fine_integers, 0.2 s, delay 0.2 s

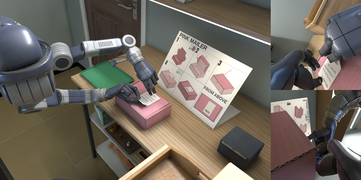R 508 -77 92, 43 -82 -38, 64 -1 77, 0, tips 15 42 123, 23 53 125, 6 54 124, -10 43 56, -22 42 51. L 580 -85 108, 24 -36 -90, 37 89 -26, 24, tips 15 -27 124, 23 -66 125, 6 -66 125, -10 -40 66, -21 -39 60. Base. Camera 5 -684 789, 49 60 -63, 77 -63 -1
50788,-7662,9239,16762,10091,-708,0,1461,4215,12322,2314,5285,12488,612,5365,12423,-1016,4252,5623,-2166,4173,5121,58002,-8501,10772,4793,27605,-4592,2369,1465,-2726,12407,2342,-6594,12549,645,-6596,12501,-969,-4042,6571,-2128,-3921,5970,0,0,0

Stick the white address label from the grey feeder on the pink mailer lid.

50823,-7695,9188,16771,10097,-719,0,1392,5023,12023,2175,4633,12230,548,4873,12126,-1060,4205,5670,-2093,4085,5196,57785,-9315,10423,4765,27591,-4607,2404,1451,-2708,12408,2347,-6673,12565,642,-6604,12480,-967,-4045,6546,-2123,-3944,5956,-1,-4,-1
